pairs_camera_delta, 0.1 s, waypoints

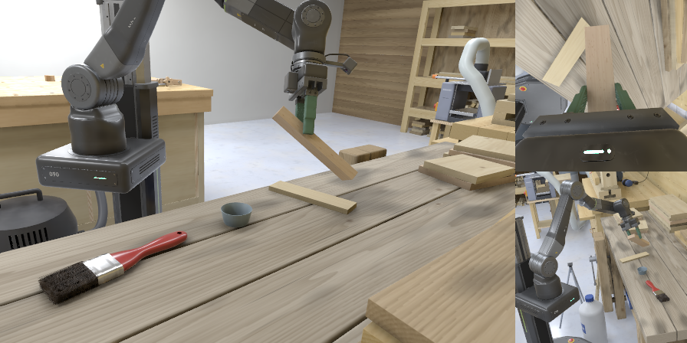R 94 -83 717, -7 100 -6, 17 -5 -98, 49. Camera 1113, 4 -95 -32

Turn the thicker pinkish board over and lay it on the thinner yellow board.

position x=+1 y=+15 z=+27 rotation rx=+2.6 ry=+14.7 rz=-9.4 grip=-10
